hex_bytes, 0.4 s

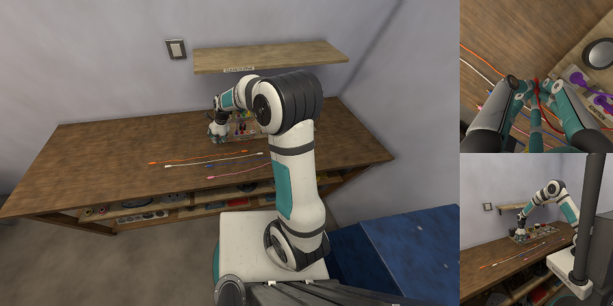R -67 657 554, -16 99 1, 98 16 -8, 5, tips 0 -15 145, 14 0 147, 5 8 144, -5 5 146, -7 -5 146. Base. Camera 723, 0 81 58, 100 0 0

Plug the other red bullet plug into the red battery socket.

7E981A8FCB377FC802FE88008317E77CC80D7D97E67E67D981A7D97D982780D7D9800800800
